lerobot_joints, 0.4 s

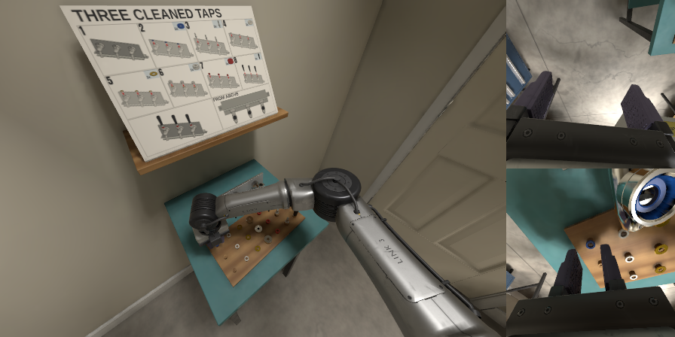R joints 86 13 -100 90 -94 79 -112, 508 16 861, 0 0 -100, 18 -98 0, 28. L joints -6 122 28 121 127 -89 40, 356 353 1175, 0 0 -100, 0 -100 0, 94. Torso joints 351. Base. Head -19 44. Camera 238 -26 1425, 68 -23 -69, -32 -95 0
{"right_j1.pos": 86.0, "right_j2.pos": 13.2, "right_j3.pos": -100.1, "right_j4.pos": 90.3, "right_j5.pos": -94.0, "right_j6.pos": 79.1, "right_j7.pos": -112.3, "right_grip.pos": 30, "left_j1.pos": -6.5, "left_j2.pos": 122.0, "left_j3.pos": 27.6, "left_j4.pos": 120.8, "left_j5.pos": 127.0, "left_j6.pos": -88.9, "left_j7.pos": 40.3, "left_grip.pos": 100, "t1.pos": 351.2, "forward.pos": 0.0, "left.pos": 0.0, "turn_left.pos": 0.0, "pan.pos": -18.8, "tilt.pos": 43.9}

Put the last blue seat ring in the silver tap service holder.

{"right_j1.pos": 85.4, "right_j2.pos": 13.1, "right_j3.pos": -100.5, "right_j4.pos": 90.1, "right_j5.pos": -94.6, "right_j6.pos": 78.5, "right_j7.pos": -112.3, "right_grip.pos": 30, "left_j1.pos": -6.5, "left_j2.pos": 122.0, "left_j3.pos": 27.6, "left_j4.pos": 120.8, "left_j5.pos": 127.0, "left_j6.pos": -88.9, "left_j7.pos": 40.3, "left_grip.pos": 100, "t1.pos": 351.2, "forward.pos": 0.0, "left.pos": 0.1, "turn_left.pos": 0.0, "pan.pos": -18.8, "tilt.pos": 43.9}
